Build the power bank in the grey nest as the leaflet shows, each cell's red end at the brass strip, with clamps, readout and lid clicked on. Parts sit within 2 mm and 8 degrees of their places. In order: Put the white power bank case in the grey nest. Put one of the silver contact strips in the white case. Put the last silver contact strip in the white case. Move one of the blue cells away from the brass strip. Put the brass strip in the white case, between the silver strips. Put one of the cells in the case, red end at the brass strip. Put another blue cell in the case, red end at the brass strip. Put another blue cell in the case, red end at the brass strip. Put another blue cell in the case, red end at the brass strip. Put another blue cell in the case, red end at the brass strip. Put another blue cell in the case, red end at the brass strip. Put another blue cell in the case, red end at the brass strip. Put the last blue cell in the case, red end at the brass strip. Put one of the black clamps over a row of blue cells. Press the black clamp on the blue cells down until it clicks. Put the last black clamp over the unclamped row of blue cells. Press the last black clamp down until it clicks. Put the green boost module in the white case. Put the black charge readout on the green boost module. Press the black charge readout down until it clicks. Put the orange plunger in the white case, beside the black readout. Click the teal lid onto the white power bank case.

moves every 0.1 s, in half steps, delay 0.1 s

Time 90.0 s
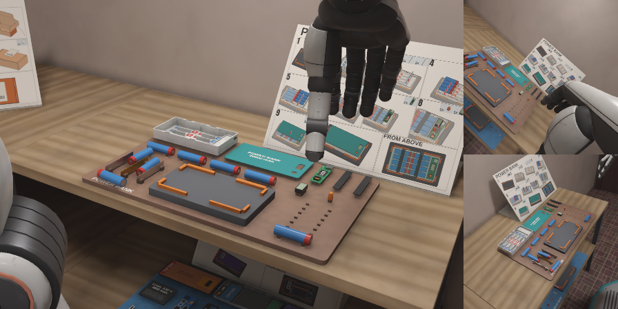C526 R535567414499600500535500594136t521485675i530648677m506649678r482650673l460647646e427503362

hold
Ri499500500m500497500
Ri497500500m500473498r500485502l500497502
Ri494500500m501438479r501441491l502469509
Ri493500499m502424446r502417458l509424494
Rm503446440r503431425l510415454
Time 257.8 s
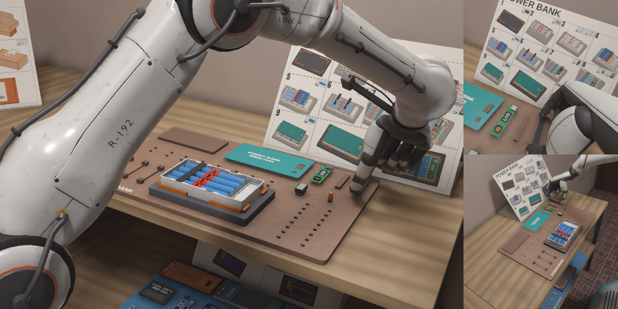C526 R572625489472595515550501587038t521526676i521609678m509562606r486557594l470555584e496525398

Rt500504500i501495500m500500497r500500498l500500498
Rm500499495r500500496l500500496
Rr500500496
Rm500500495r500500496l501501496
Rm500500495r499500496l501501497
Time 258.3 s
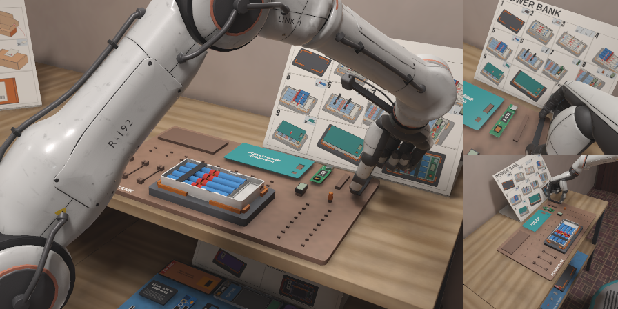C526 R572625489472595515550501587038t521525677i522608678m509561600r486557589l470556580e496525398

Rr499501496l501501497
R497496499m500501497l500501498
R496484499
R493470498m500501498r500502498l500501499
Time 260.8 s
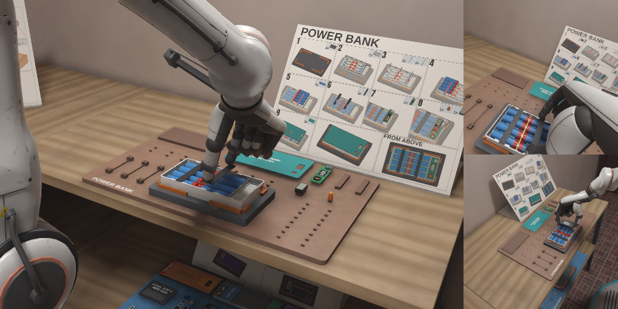C526 R501613474472595514550501587038t521525677i522608678m509562594r486559584l469558576e446501367

hold
R500500500
R502500499
hold
R500500500
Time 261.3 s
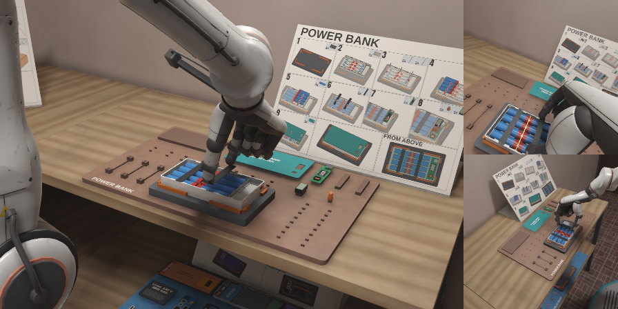C526 R501614474472595514550501587038t521525677i522608678m509562594r486559584l469558576e447501367

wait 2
R501506497503502501500
R503510497503504503500
R501512497503502503500
R500508500
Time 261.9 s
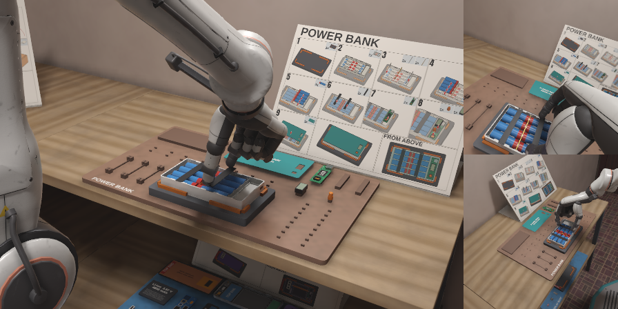C526 R501615474471594516551501586038t521525677i522608678m509562594r486559584l469558576e447501368

R500506500
R499504498
Rt500502500i500498500m500500502r500499502l501499502
Rt500499500i500501500m500499507r500497505l501498505
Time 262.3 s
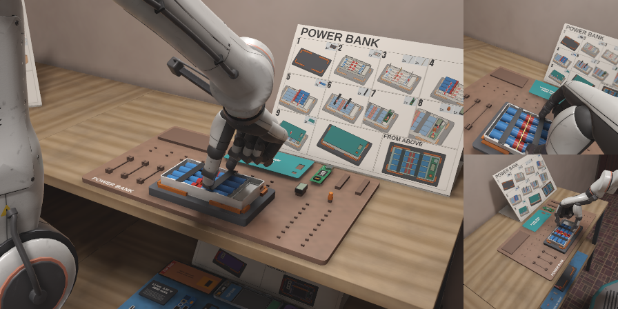C526 R501617474471594517551500586038t521525677i522608678m509562594r486559584l469558576e448502369

Rt500497500i499503500m500499510r500497506l500500505
Rt500496500m500500508r500498505l500500504
Ri500503500r500500503
Ri500501500r500500503l500499502
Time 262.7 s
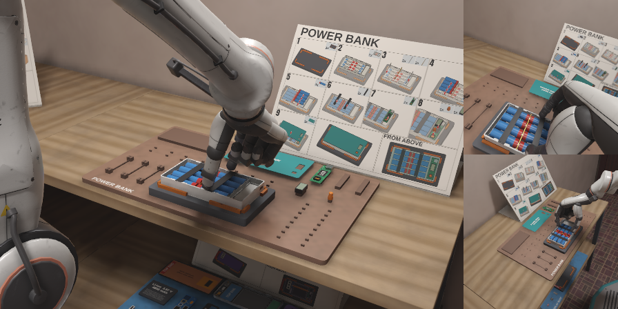C526 R501616474471594517551500586042t521523677i521610678m509562604r486556591l469557582e448502369

Rr500501502
Rr500501502
Rl501499501
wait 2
R500496500
R502492499t500504500i500497500
